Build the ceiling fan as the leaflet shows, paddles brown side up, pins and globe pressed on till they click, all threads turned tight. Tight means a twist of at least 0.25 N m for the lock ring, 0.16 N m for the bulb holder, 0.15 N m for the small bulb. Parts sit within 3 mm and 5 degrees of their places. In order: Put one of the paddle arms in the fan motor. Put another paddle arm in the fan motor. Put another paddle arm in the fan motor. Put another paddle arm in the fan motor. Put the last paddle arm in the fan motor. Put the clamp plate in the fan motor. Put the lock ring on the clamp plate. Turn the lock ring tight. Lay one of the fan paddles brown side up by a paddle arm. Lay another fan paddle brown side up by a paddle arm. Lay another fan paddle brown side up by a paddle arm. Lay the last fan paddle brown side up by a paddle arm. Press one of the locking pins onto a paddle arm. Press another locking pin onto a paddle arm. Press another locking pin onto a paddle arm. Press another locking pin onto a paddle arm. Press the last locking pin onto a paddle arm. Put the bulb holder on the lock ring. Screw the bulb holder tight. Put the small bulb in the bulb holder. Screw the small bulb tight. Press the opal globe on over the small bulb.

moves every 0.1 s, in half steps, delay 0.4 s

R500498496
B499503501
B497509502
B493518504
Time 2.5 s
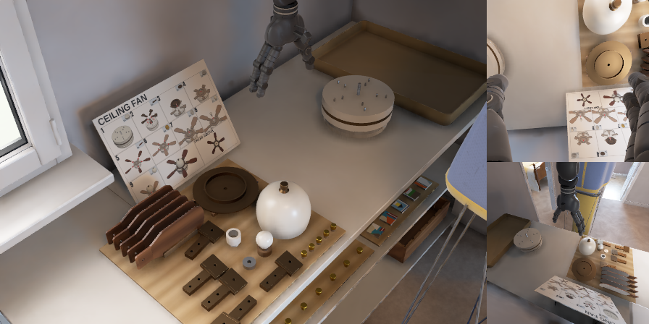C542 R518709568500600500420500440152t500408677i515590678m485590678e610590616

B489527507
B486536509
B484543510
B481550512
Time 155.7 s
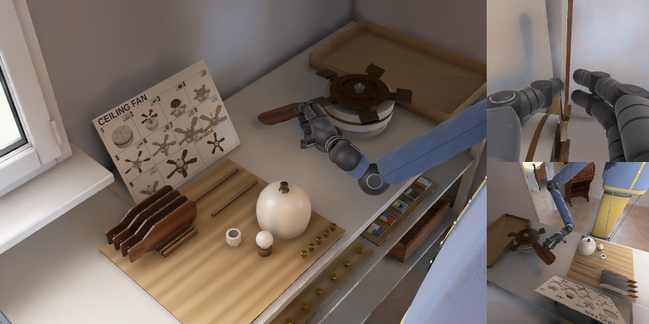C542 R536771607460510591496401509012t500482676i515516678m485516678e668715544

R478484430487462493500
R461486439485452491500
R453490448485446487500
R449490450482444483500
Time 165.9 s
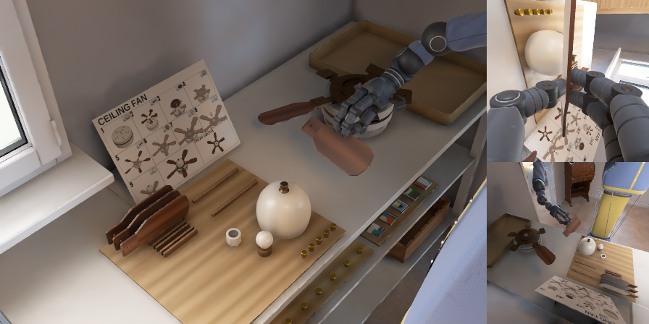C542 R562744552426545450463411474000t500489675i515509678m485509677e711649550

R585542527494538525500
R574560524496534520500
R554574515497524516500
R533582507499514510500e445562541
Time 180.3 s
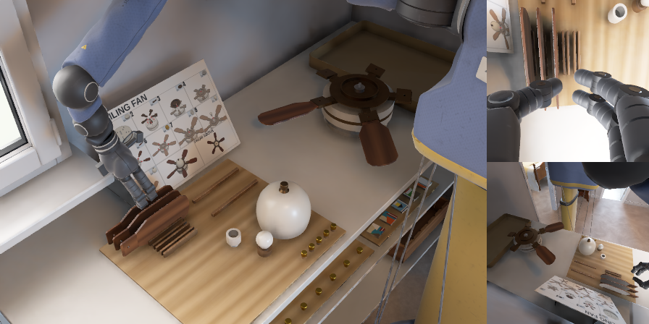C542 R426751502524597509567491426014t500481676i515517678m485517678e463620572

R504498500502500500500
R504496500
R502498498
R497510494
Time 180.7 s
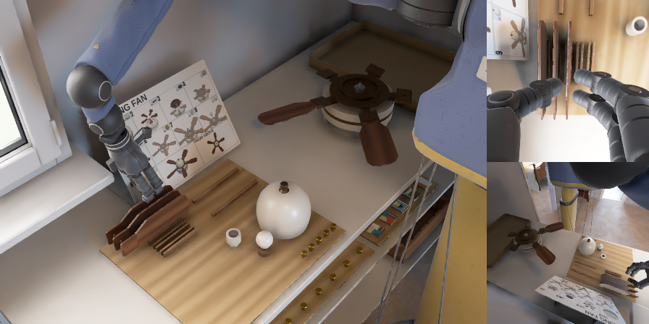C542 R427752507517597516571499429014t500481676i515517678m485517678e465621575

R495526490
R499542494
R504550502e488510479
R508544505
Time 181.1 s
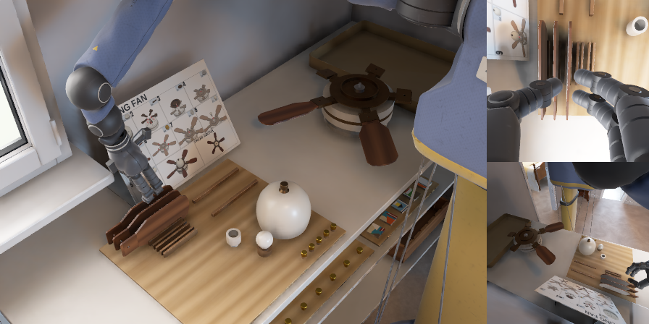C542 R427752507517597516571499429014t500481676i515517678m485517678e465621575

R510530505
R508514505
hold
hold
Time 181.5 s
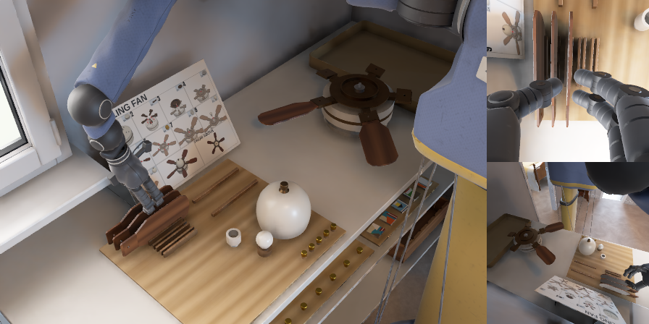C542 R427763506518597517571499429014t500481676i515517678m485517678e462623570

hold
R503512488
R502526480500498500500
R505534486
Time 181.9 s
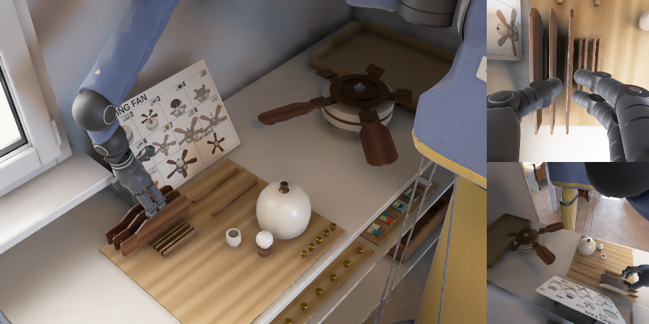C542 R427766507518597517571499429014t500481676i515517678m485517678e462624570

R508534497
R508526503
R508516503
R506512503
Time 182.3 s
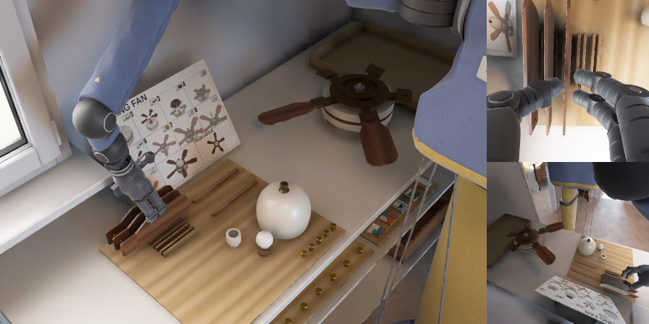C542 R427770504518597517571499430014t500481676i515517678m485517678e461625566

R504510502
R504504500
hold
Rt500503500i500496500m500497500
